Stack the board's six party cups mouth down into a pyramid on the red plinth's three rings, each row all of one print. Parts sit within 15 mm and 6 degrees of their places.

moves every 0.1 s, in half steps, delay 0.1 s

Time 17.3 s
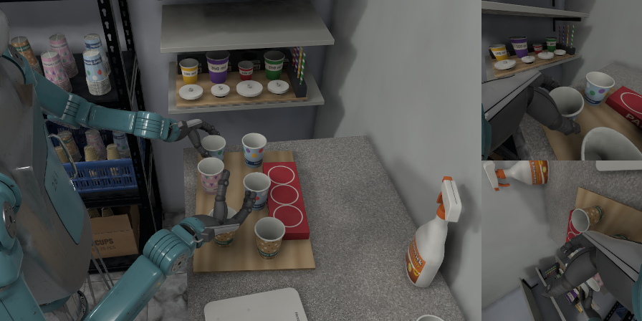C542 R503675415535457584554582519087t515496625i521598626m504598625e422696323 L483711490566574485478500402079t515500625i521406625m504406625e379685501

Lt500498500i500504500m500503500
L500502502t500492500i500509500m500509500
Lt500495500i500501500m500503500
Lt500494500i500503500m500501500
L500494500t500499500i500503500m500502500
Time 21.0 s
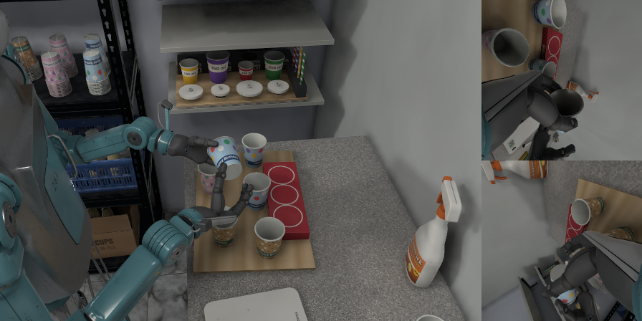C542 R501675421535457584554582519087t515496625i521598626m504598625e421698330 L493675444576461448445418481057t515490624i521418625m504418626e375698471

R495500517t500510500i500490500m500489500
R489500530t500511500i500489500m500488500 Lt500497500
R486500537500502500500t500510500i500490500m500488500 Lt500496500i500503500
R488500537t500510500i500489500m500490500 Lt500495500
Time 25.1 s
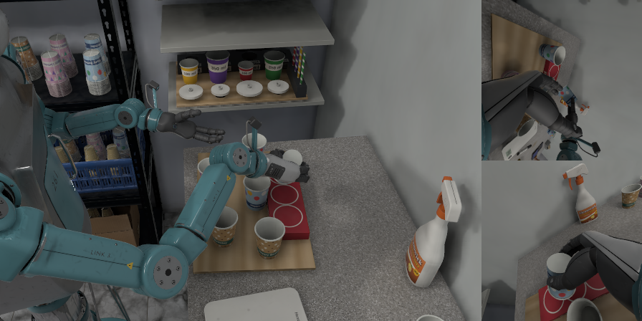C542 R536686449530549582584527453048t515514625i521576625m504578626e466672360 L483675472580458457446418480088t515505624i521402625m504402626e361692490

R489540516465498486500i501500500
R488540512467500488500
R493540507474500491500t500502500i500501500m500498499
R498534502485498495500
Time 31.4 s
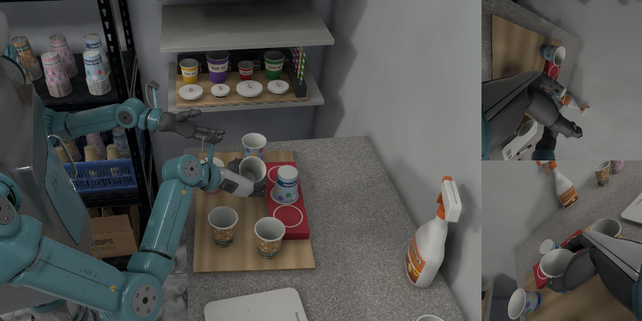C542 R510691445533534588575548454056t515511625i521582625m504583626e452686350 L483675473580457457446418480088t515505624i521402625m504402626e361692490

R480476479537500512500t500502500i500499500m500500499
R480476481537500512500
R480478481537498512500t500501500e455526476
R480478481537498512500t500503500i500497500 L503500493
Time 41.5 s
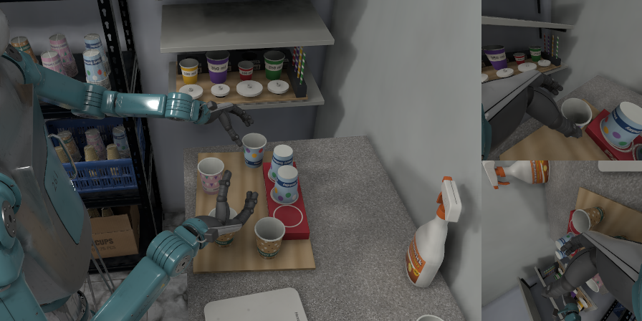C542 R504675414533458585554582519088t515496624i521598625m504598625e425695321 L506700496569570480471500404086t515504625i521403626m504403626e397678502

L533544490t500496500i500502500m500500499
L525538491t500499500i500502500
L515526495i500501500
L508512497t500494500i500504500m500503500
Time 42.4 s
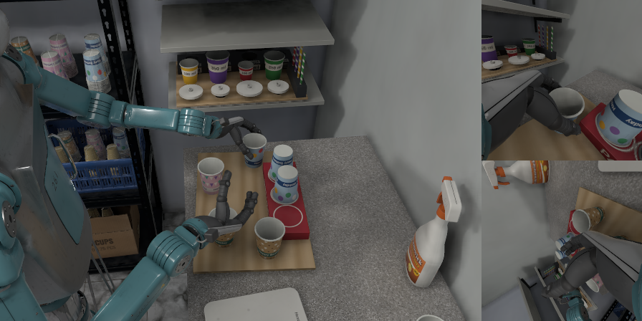C542 R504675414533458585554582519088t515496624i521598625m504598625e425695321 L514711494569570480471500404080t515501625i521406626m504406625e402680495

L500502500t500490500i500511500m500511500
Lt500497500i500503500m500502500
Lt500493500i500505500m500502500
L500496500t500496500i500502500m500503500
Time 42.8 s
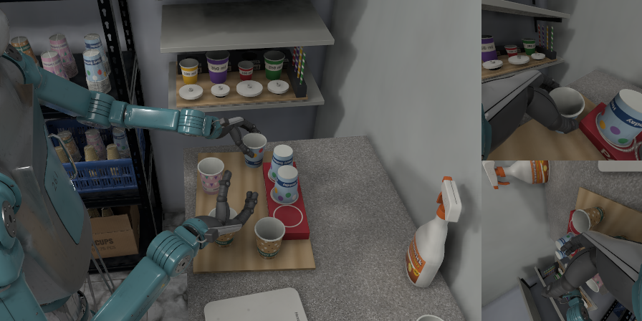C542 R504675414533458585554582519088t515496624i521598625m504598625e425695321 L514711494569570480471500404063t515492624i521415625m504414625e402680495

L500488500498500498500t500498500i500503500m500502500
L498474502491500498500t500495500i500505500m500502500
L498464502485500495500t500494500i500505500e495490519
L495460495474500491500t501492500i500506500m500503500
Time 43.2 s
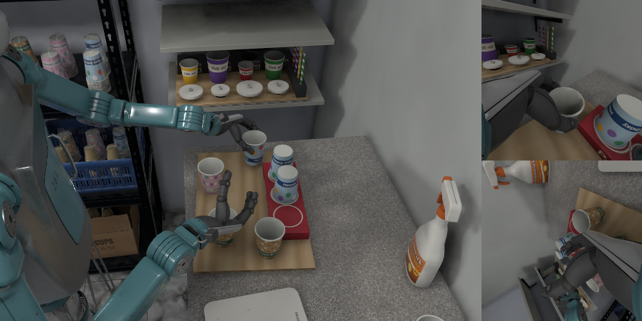C542 R504675414533458585554582519088t515496624i521598625m504598625e425695321 L513706494570567476471495404059t515490624i521417625m504417625e401679497

L492460487468500490500i500506500m500503500
L488462480463500488500t501492500i500506500m500503500
L485464472463500486500
L481468465463500486500
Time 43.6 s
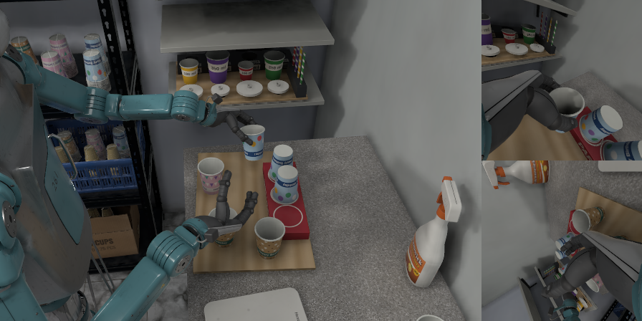C542 R504675414533458585554582519088t515496624i521598625m504598625e425695321 L512698490575555462471477407056t515489625i521418625m504418625e399680499

L481470461463500488500t500494500
L480470457463500488500t500496500i500504500m500501500e477512496
L479472453465500486500t500497500i500503500e476516492
L476476449465500486500t500498500i500502500e475520484
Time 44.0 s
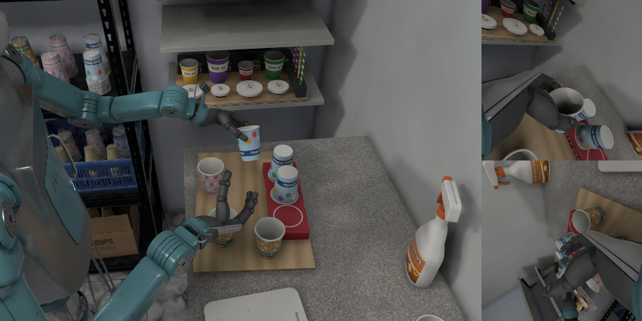C542 R504675414533458585554582519088t515496624i521598625m504598625e425695321 L508691481579536450468456416056t515489625i521419625m504418625e394683498

L476476445463500488500t500499500
L478476445463500488500i499501500m500500499
L477478443463500486500t501497500
R498500502 L477480443463500486500t501496500i500502500
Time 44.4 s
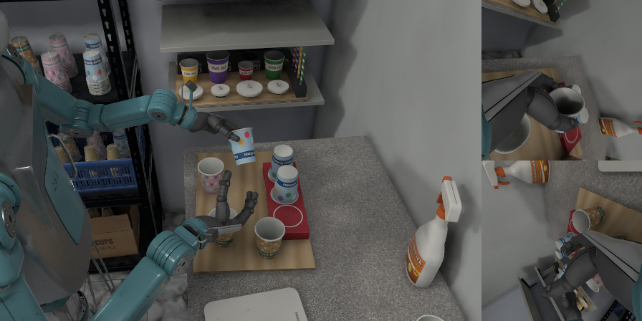C542 R504675414533458585554582519088t515496624i521598625m504598625e425695321 L502684468582511444462436433057t515490625i521418626m504418625e387689491

R497500505 L478480445463500486500t501492499i500505499m500502500
R496500509 L478482445463500488500
R496500513 L478482447463500488500e474522458
R495500517 L481486451463500486500t500495500e472520458
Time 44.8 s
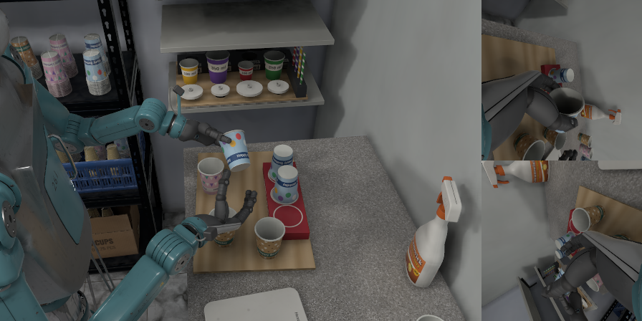C542 R503675416533458585554582519088t515496624i521598625m504598625e424695322 L498680458582491444457425449055t516489624i521418625m504418625e383693484

R493500520 L481488455463500486500t500497500i500504500m500501500
R493500518 L484490458463500486500t500498500i500503500
R495500515 L485490462465500488500i500502500
R496500511 L488494470472500491500t500498500m500500501
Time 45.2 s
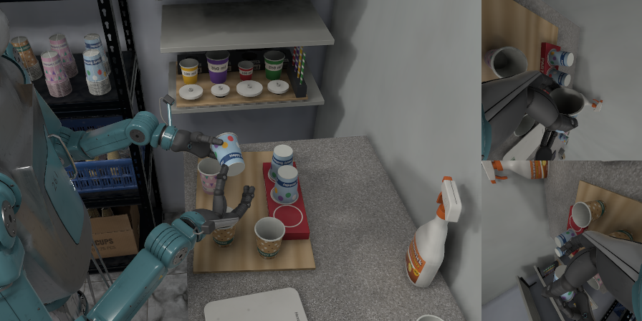C542 R502675420533458585554582519088t515496624i521598625m504598625e423697327 L494676447580466451448419473056t515490624i521419625m504419625e376698472

R497500507 L492494477480500493500t500499500i500501500
L496498487489500496500
hold
hold
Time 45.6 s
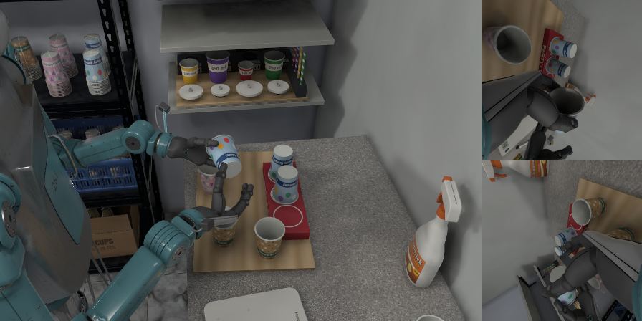C542 R501675421533458585554582519088t515496624i521598625m504598625e423697328 L493675444579458454446418481057t515490624i521418625m504418626e374699468

hold
R496500513t500507500i500493500m500494500 Lt500499500
R491498528498500500500t500512500i500488500m500488500
R487498541498498500500t500513500i500487500m500488500
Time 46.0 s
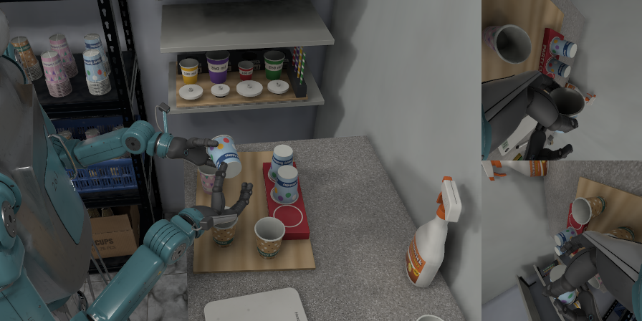C542 R500675423533458585554582519075t515502624i521591625m504592625e422698331 L493675444579459454446418480058t515491624i521418625m504418626e374699468

R486500543498498498500t500512500i500487500m500488500 Lt500497500m500501499
R488500537t500502500i500499500m500499500 Lt500496500
R491498526t500505500i500497500m500498500 Li500502500
R495500515500498500500i500496500m500496500 Lt500495500
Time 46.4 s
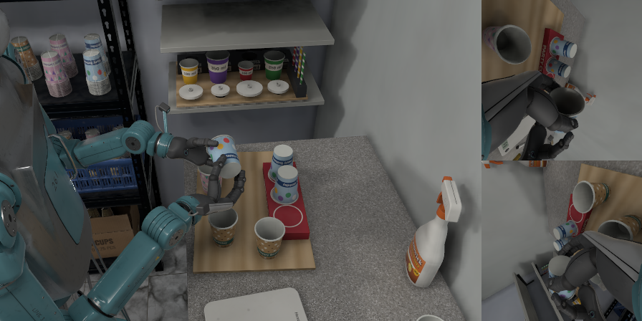C542 R498675431532459585554582519058t516511624i521583625m504584625e421699338 L493675444579459454446418480057t515491624i521418625m504418625e374699468

R497500507 Li500503500
R500500502t500503500m500495500
Rt500503500i500498500m500499500
Rt500507500i500496500m500499500 Lt500496500
Rt500507499
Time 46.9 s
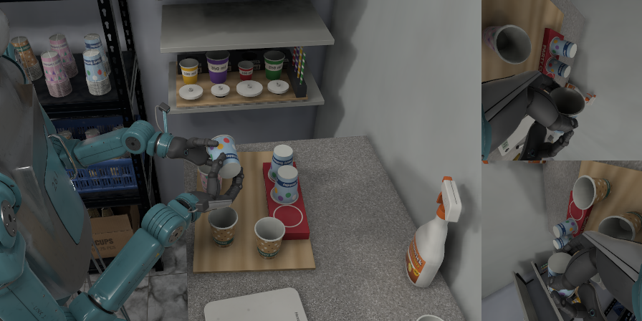C542 R497675432531459586554582519049t516515624i521577625m504580625e421699339 L493675444579459454446418480057t515490624i521418625m504418625e374699468

Rt500508499i500495499m500496499 Lt500497500i500502500
R500500498m500495499 Lt500499500i500501500
Rt500504500i500496500m500496500 L502500498t500501500i500499500m500499500
R502500498t500503500i500498500m500497500 Lt500502500i500498500m500498500
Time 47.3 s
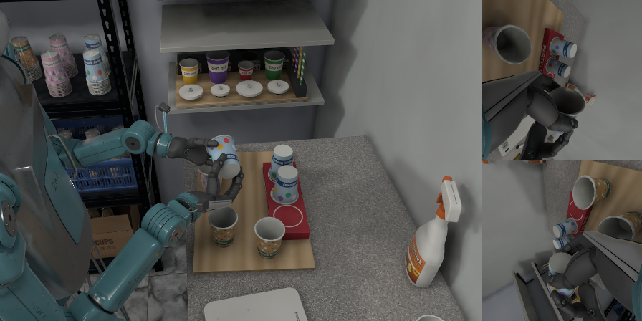C542 R497675432531459586554582519044t516518624i521574625m504579625e421699339 L493675444579459454446418480058t515491624i521418625m504418625e374699468

Rt499501500i500501500m500498500 Lt500502500i500497500m500497500
Rt499500500 Lt500503500i500497500m500497500
Rm500499500 Lt500505500i500494500m500494500
R500500498 L497500505t500510500i500489500m500489500
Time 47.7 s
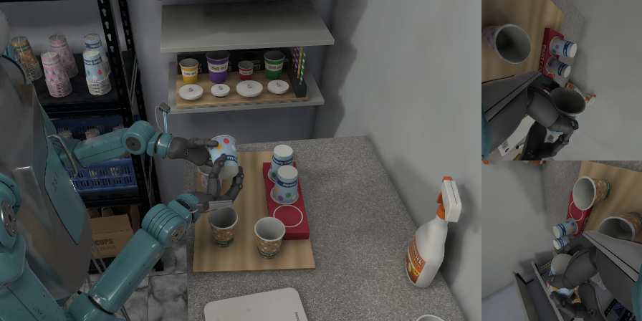C542 R498675432531459586554582519045t515517624i521575625m504579625e421699338 L493675444579459454446418480063t515493624i521415625m504415625e374699467

R501500494498500500500t500500499 L494500513t500511500i500488500m500488500
R505500485491500498500e514496479 L492498524m500491500
R509498480484498493500i500501500 L490498534
R512498479475498488500 L484500546e480490548
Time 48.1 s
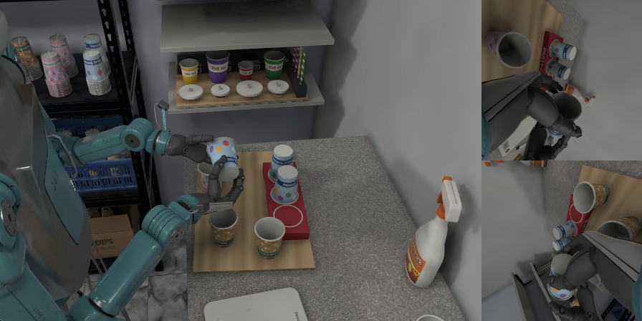C542 R498675430531462587555582516046t515516624i521575625m504579626e422699337 L492675448579459454446418480087t515505624i521402625m504402625e373699470

R519500482469498487500 L481502552498498498500e475488549
R524500487465496486500t500502500i500499500m500498499 L481500552498496498500e473488544
R528502489463496485500t500503500i500498500 L482500546e476488535
R533504492463496485500t500504500 L486500537498498498500e481490528
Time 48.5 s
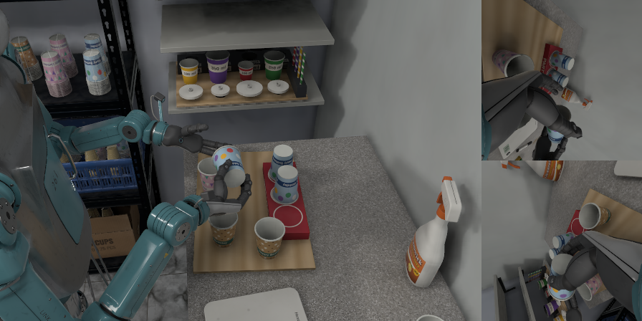C542 R503676426525483595564576497046t515516624i521575625m504579625e434695331 L487675459579458456446418480088t515505624i521402625m504402625e367696481

R536506495463496485500 L491500528e486494521
R538506497465496484500t500502500 L495502515e494496511
R538506499465496484500t500501500m500498500 L499500504e496498503
R541508501463496486500i500501500
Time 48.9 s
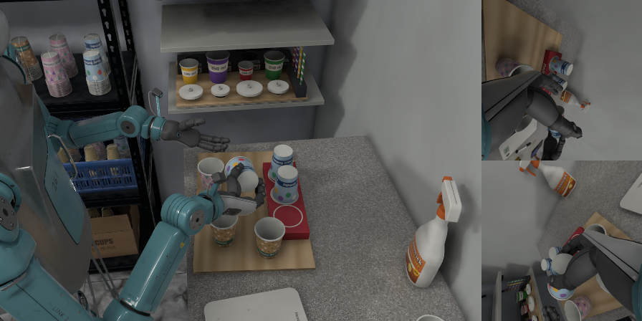C542 R510677426522503598572567482045t515517624i521574625m504579625e442691330 L486675463579457457445419481088t515505624i521402625m504402625e365695484

R542508505463498486500t500500501 L500500500
R542510507465498484500
R540510507465496484500
R540512507465496484500t500501500m500499500
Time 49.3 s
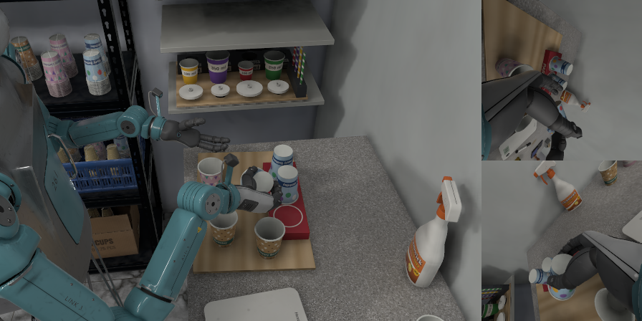C542 R520681427521530593580549466046t515516625i521575625m504579625e455684334 L486675463579457457445419481088t515505624i521402625m504402625e365695484

R540514509465496484500
R539516511463496485500
R537516512463498486500e535470526
R535518512465498486500
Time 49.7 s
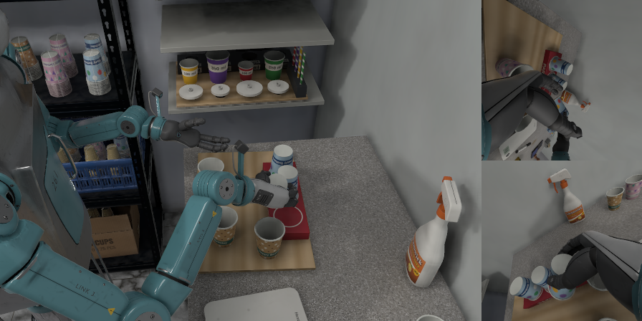C542 R528685428523551583586529458046t515516625i521575625m504579625e462678339 L486675463579457457445419481088t515505624i521402625m504402625e365695484

R533520512465496484500
R529522515465496484500
R525524516465496486500
R519528515471498487500
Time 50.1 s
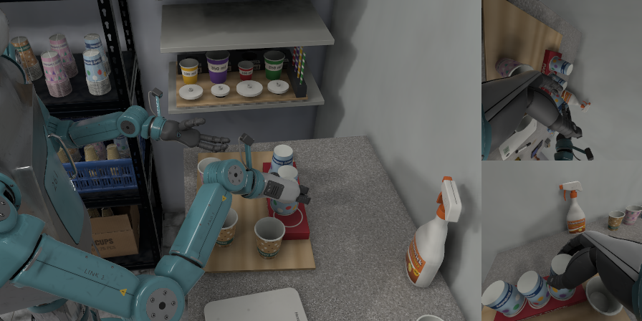C542 R534689430527566570589511455046t515516625i521575625m504579625e466675344 L486675463579457457445419481088t515505624i521402625m504402625e365695484

R515530514480498489500
R508536509489500496500
R504538501496500499500
R500534500e496506499
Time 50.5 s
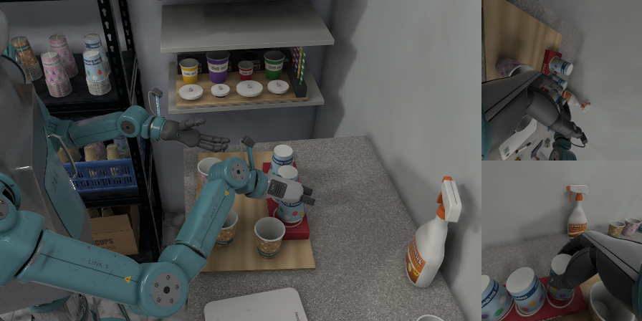C542 R537697432530573561590500455046t515516625i521575625m504579625e466673350 L486675463579457457445419481088t515505624i521402625m504402625e365695484

R500524500e499504496
R500516500e498502498
R498512500
hold
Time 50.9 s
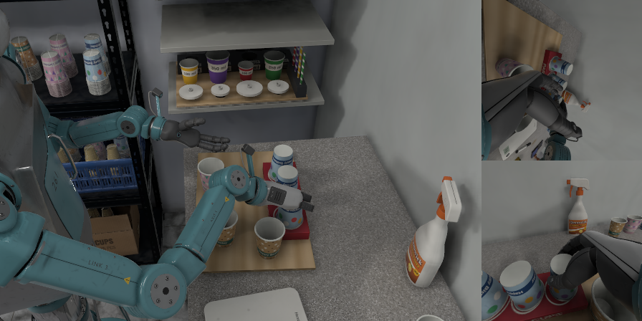C542 R537702432531573561590500456046t515516625i521575625m504579625e466675350 L486675463579457457445419481088t515505624i521402625m504402625e365695484

hold
hold
R500498502
R501496504
R501498506
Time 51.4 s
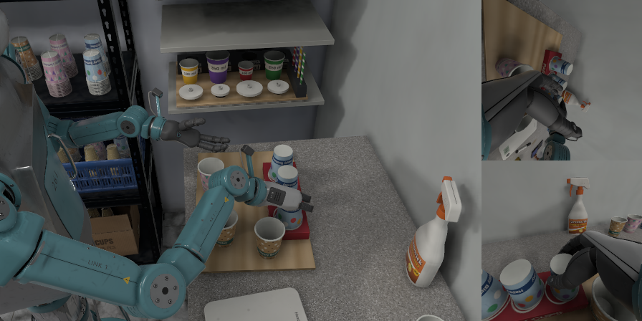C542 R537702433530573561590500456046t515516625i521575625m504579625e465675350 L486675463579457457445419481088t515505624i521402625m504402625e365695484

R499500508
R499502508
hold
R500502502
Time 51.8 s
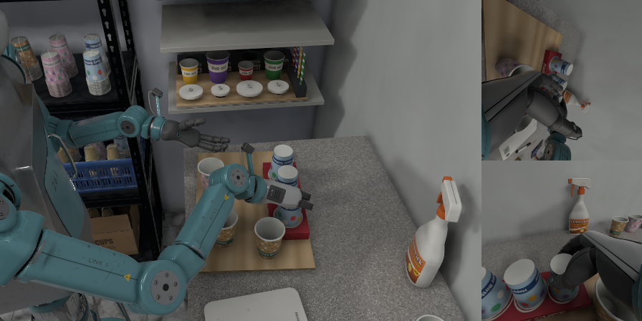C542 R537702434530573561590500456046t515516625i521575625m504579625e465674351 L486675463579457457445419481088t515505624i521402625m504402625e365695484

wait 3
Rt500501500
R500502500t499500500m500499500
Rt500499500i500501500m500501500
R500502500t500498500i500502500m500502500
Rt500497500i500503500m500503500
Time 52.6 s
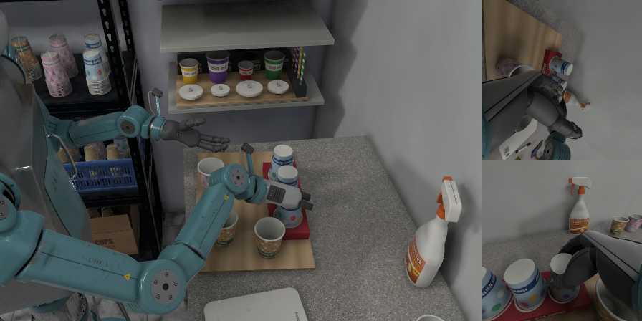C542 R537702434530573561590500456048t515515625i521576625m504580625e465674352 L486675463579457457445419481088t515505624i521402625m504402625e365695484

Rt500496500i500504500m500504500
R500494498t500492500i500510500m500508500
R497486494t500488500i500514501m500513500
R496472489t500485500i500517501m500515500
R491466483i500512500m500510500
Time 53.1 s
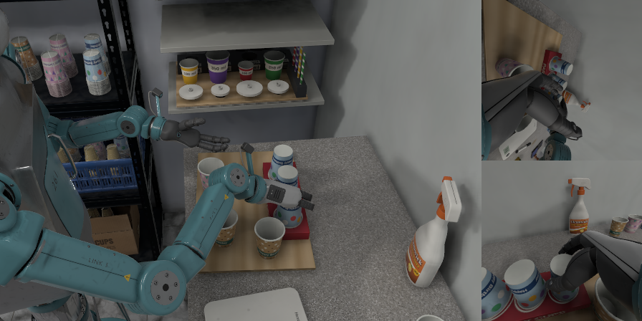C542 R536700434530573561590500456071t515504625i521589626m504592626e466674350 L486675463579457457445419481088t515505624i521402625m504402625e365695484

R483470473500502500500
R474480460500504500500
R468490447500506500500e491512449
R463498442500508500500e488514443
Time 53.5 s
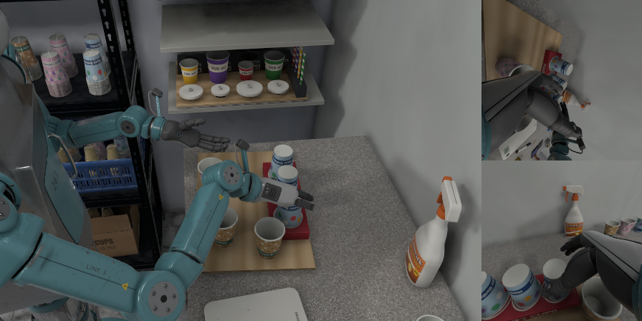C542 R532695427532573561589500454088t515496625i521598626m504599626e465676342 L486675463579457457445419481088t515505624i521402625m504402625e365695484

R458504439500510500500e479516443
R458508437500510500500
R460512438502510500500
R463514444502510500500
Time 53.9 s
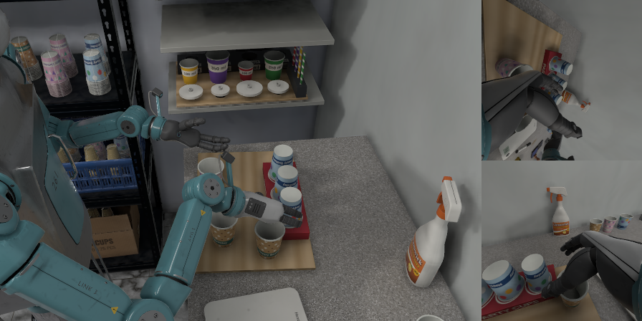C542 R525695415536573559586500449088t515496625i521598626m504599626e461678333 L486675463579457457445419481088t515505624i521402625m504402625e365695484

R469514453500508500500
R475514464
R486512480
R495508495
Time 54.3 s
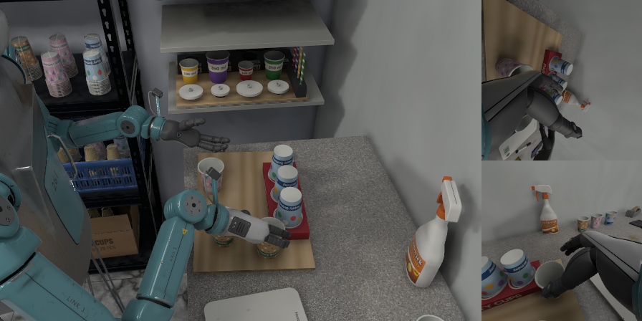C542 R518698404539572557583500444088t515496625i521598626m504599626e455681324 L486675463579457457445419481088t515505624i521402625m504402625e365695484

hold
hold
R500502500500502500500
hold
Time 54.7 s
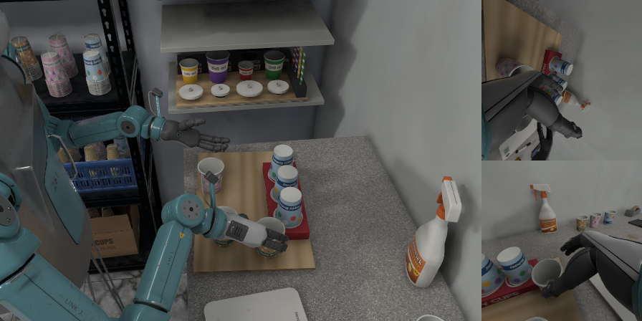C542 R517699404539572557583500444088t515496625i521598626m504599626e455681323 L486675463579457457445419481088t515505624i521402625m504402625e365695484

hold
R506514509t500501500i500498500m500498500e505498505
R513528518t500503500i500496500m500496500
R519540525
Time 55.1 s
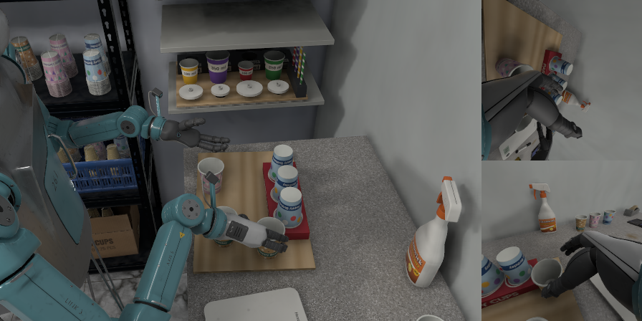C542 R518700404539572557582500443087t515496625i521598626m504598626e455681324 L486675463579457457445419481088t515505624i521402625m504402625e365695484

R519544527t500502500i500499500m500499500
R514538522t500500499i500499500m500499500
R509524515t500501500
R503512508t500505501i500496501m500498500
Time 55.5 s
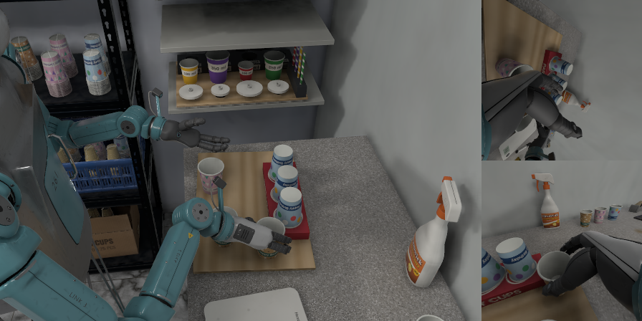C542 R522709409539572557582500443081t515499625i521595626m504595626e455683329 L486675463579457457445419481088t515505624i521402625m504402625e365695484

Rt500501500i500500499m500499500
Ri500501500
Rt500498499
Ri500501500
